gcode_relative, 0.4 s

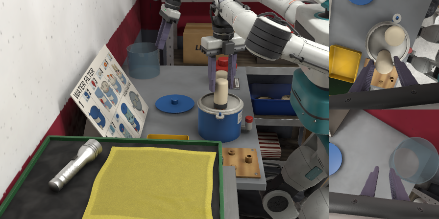R 604 -485 944, 32 10 -94, 30 -95 0, 28. L 391 13 976, 0 0 -100, -94 -35 0, 53. Base. Camera 539 1204 1535, 3 -88 -47, -100 -2 -3

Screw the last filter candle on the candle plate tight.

T2 G91 G1 X0.0 Y0.1 Z-0.4 A-0.1 B0.0 C50.1 S52.9
